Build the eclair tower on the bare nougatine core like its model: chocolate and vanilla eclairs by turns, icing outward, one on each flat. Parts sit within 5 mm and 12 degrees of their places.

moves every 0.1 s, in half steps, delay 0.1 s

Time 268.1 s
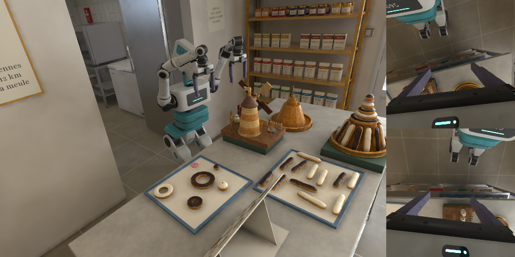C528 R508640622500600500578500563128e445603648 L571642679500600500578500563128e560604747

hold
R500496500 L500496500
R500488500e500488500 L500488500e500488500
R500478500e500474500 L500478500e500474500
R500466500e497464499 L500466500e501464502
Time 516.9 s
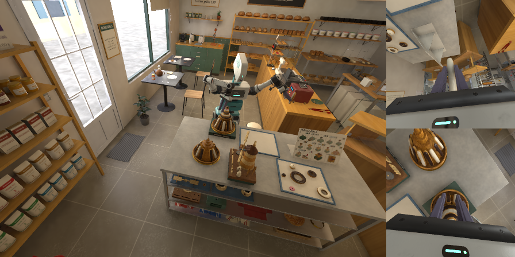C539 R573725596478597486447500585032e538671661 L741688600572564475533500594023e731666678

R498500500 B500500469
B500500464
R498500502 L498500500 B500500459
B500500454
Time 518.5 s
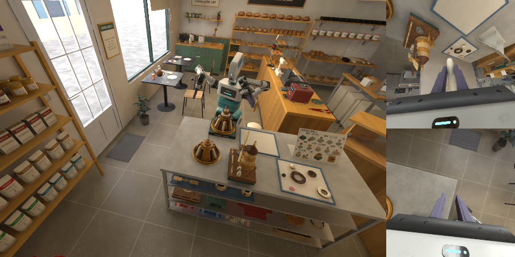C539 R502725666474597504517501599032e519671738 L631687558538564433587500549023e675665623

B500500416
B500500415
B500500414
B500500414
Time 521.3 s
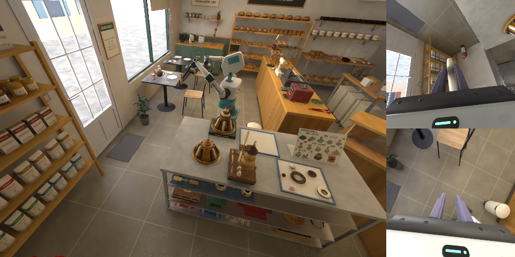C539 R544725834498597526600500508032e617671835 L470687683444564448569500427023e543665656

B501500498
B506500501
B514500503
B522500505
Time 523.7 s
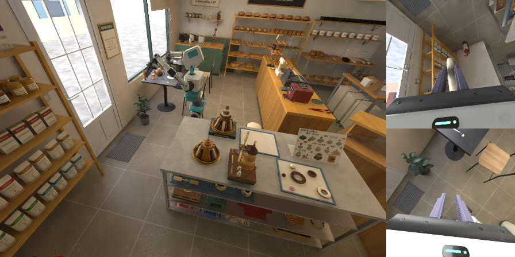C539 R402725858493597525596500528032e474671873 L361688695456564437582500443023e438666683

B540500509
B533500507
B526500506
B519500505
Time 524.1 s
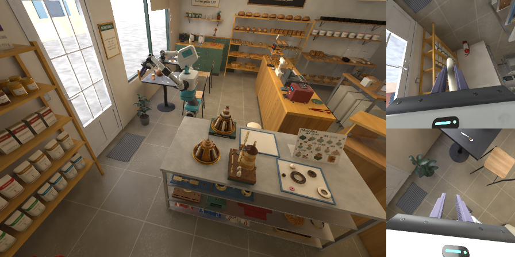C539 R385725859492597525595500530032e457671876 L348688695458564436583500445023e426666685

B511500503
B504500501
R502498500500500500500 B502500504
B506500510
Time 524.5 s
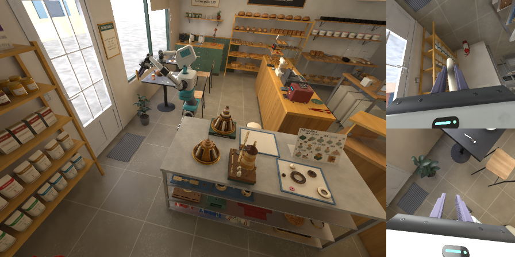C539 R382725858492597525595500531032e453671876 L346687694458564436584500446023e423666685

B511500517
B515500523
L498502498 B519501530
B523501536
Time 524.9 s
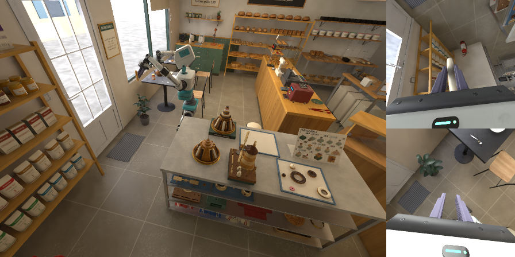C539 R370725852490597524593500537032e440671874 L345687685463564433587500451023e424666681

R498500498 L500502498500498500500 B526501542
L498502500 B529501548
L500500500 B532501554
R500500498 B536502559
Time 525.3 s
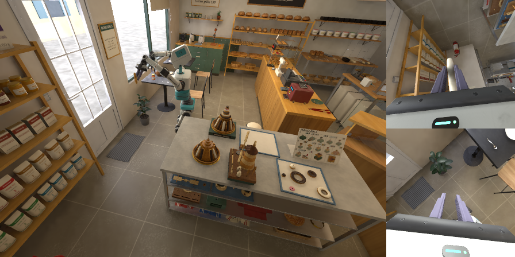C539 R347725835487597522587500550032e413671867 L347687667473564428594500465023e425666674

B539502563
B541503567
L500500498 B543503571
R500500498 B545503575
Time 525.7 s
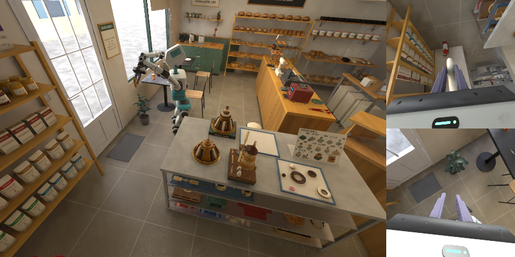C539 R320725806483597519575500567032e377671851 L354687641488564424599500485023e428666664

B547503578
B549504580
B550504582
B551504583
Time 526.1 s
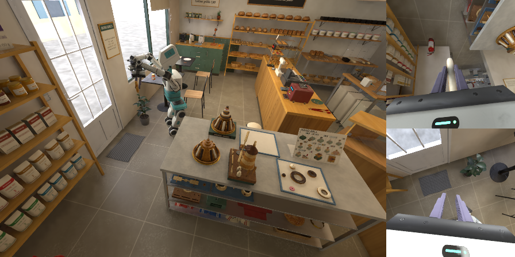C539 R295725765479597515556500583032e340671823 L368687614507564424600500509023e435666654

B551504584
B551504584
B551504584
B550504583
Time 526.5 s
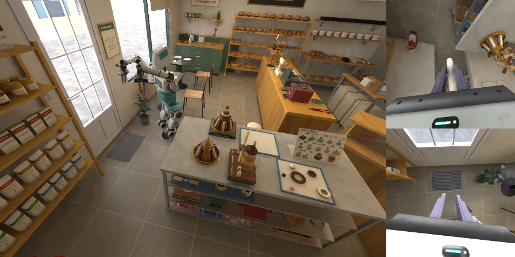C539 R281725717476597509533500594032e310671784 L390687589526564428594500534023e444666645

B549504581
L502500500 B549503579
B547503577
B545503575
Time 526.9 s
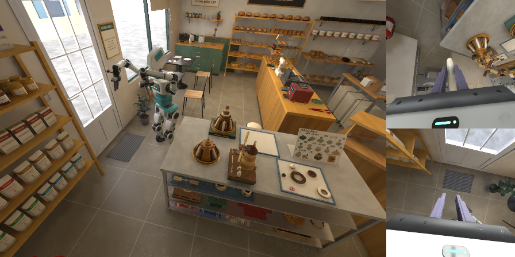C539 R279725669474597503510500600032e291671742 L416687571543564436583500556023e455666639

B543503571
B541503567
B538502563
B535502558
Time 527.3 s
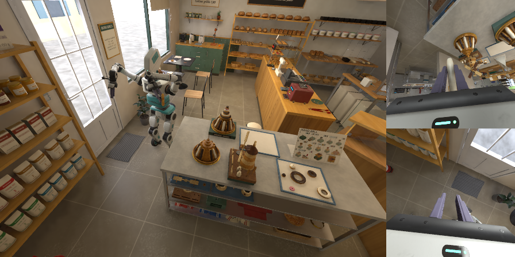C539 R287725629474597497489500599032e283671703 L441688562555564447570500572023e465666636

B532501553
R500498502 B529501547
L498500500 B525501541
B522501535
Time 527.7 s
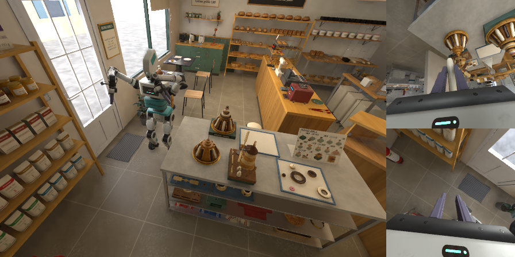C539 R297725602475597494474500597032e283671675 L459688558562564455558500581023e472666635

R500500502 B518501529
B514500523
L498498502 B510500516
R498498504 L496498502 B506500510
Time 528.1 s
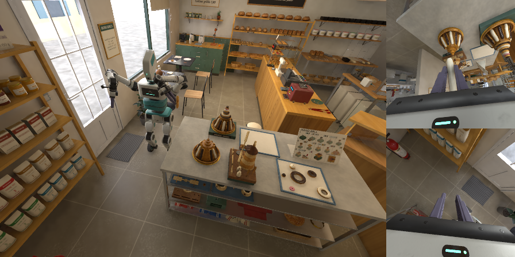C539 R304725590475597492467500595032e284671661 L468688557565564460552500585023e476666635

hold
B503500500
B507500499
B513500500
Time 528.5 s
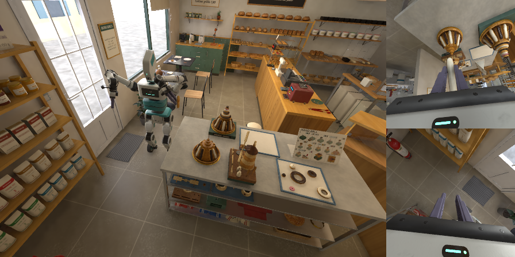C539 R304725588476597491467500594032e284671659 L469687556565564460552501586023e475666634

B519500500
B524500500
B528500500
B532500500
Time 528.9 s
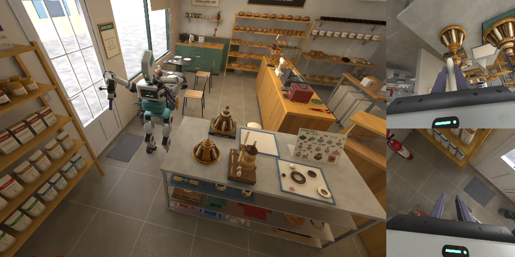C539 R302725578476597491467500594032e282671649 L467687546565564460552500586023e474666624

B537500500
L500500498 B541500500
B545500500
B549500500
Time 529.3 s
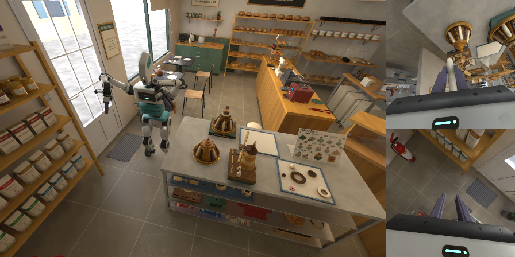C539 R299725561476597491467500594032e279671632 L464687529565564460552500586023e470666607

B553500501
B556500501
B559500500
B562500500
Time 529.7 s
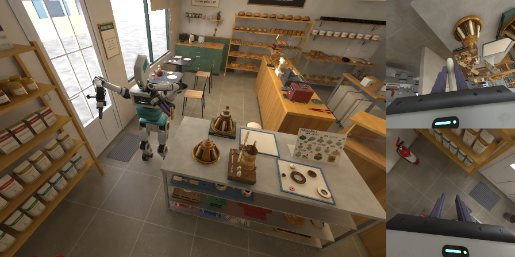C539 R294725537476597491467500594032e274671608 L459687505566564460552500586023e466666583

B565500500
B568500500
B570500500
B571500500
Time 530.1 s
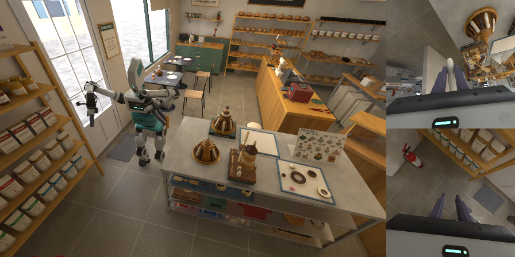C539 R289725508476597491467500594032e269671578 L454687476566564460552500586023e461666554

B572500500
B573500500
B574500500
B574500500
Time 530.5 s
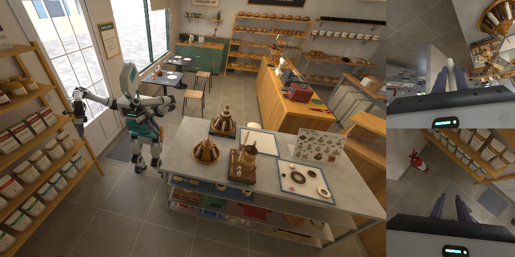C539 R283725476476597491467500594032e263671547 L448687445566564460551500586023e455666522

B574500500
B574500500
B574500500
B573500500
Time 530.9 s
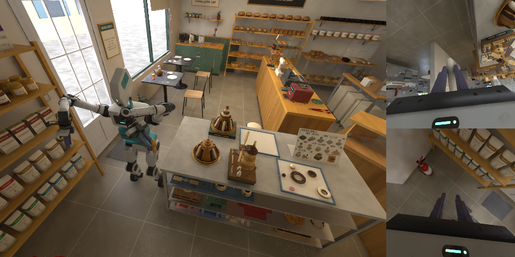C539 R277725444476597491467500594032e257671515 L442687413566564460551500586023e449666490

B571500500
B569500500
B567500500
B565500501
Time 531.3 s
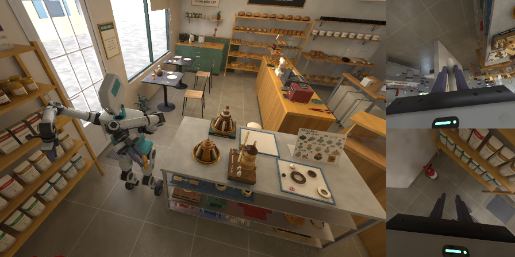C539 R272725414476597491467500594032e252671485 L437687383566564460551500586023e443666460

B562500501
B559500500
B557500500
B553500500
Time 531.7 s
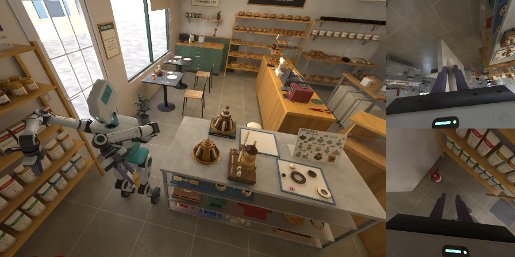C539 R267725388476597491467500594032e247671459 L432687357566564460551500586023e439666434

B549500500
B545500500
R500500502 B542500500
B537500500
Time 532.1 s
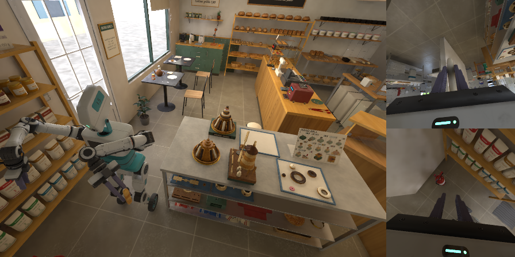C539 R263725368476597491466500594032e243671439 L429687337566564461551500586023e435666415

B533500500
B528500500
B523500500
B518500500
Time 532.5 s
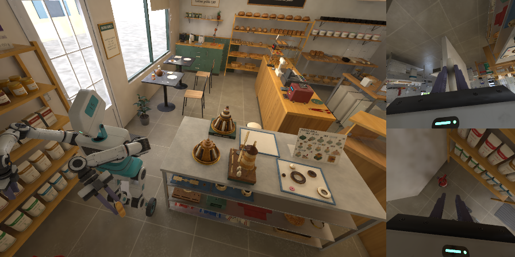C539 R261725355476597491467500594032e241671426 L426688324566564461551500586023e433666402

B514500500
L500498502500502500500 B509500500
hold
B501500502
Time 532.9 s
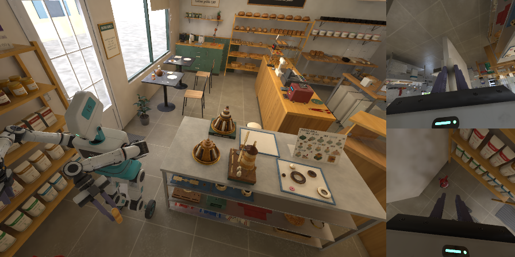C539 R260725351476597491467500594032e240671422 L425688320565564460552500585023e432666398

B503500507
B507500513
B510500519
B512500524
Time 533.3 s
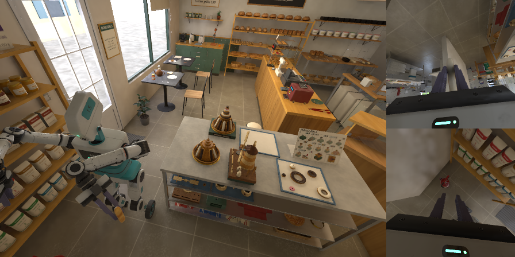C539 R264725346476597490463500593032e242671416 L430687321567564462549500587023e434666399

R502500500 L502500502 B515500529
L502500502 B518501534
B520501539
L502502498500498500500 B523501544
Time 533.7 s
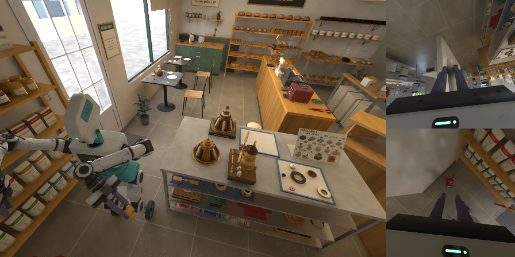C539 R276725331477597488454500589032e246671399 L443687323570564469540500592023e440666401

B525501549
R500500498 B527501554
R502500498 B529502558
L502500500 B531502561
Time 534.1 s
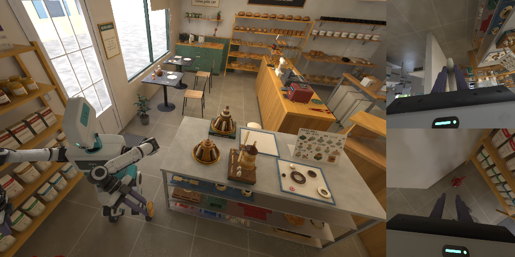C539 R297725310479597484440500580032e257671372 L464687329574564481524501597023e447666406

B533502565
B535502569
B537502572
B538503575
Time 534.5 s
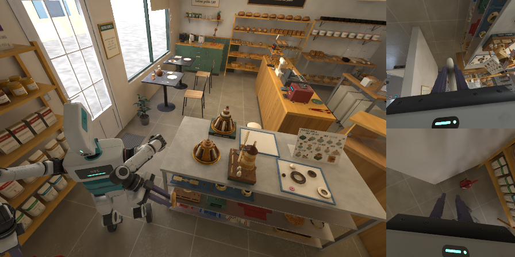C539 R329725289483597481425500566032e277671341 L488687342577564497503501600023e456666413

B539503577
L502500502 B540503580
R502498500 B541503582
B542503583
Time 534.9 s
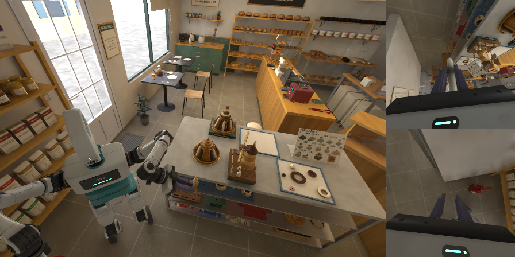C539 R371725272488597477411500546032e308671311 L512687363575564516479501598023e464666424

B543503584
B543503585
B543504585
L500500502 B543504585
